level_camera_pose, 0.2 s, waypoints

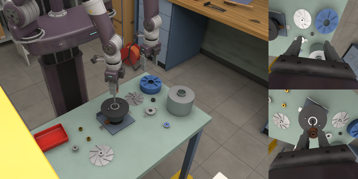R -77 683 780, 0 100 0, 21 0 98, 29. L 85 675 956, 0 100 0, 77 0 64, 68. Base. Camera 886, 1 66 75, 100 -2 0
R481671445500600500521500598029 L521669489500600500577500564068 B500500500

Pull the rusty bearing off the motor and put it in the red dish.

R481670445500600500565500576000
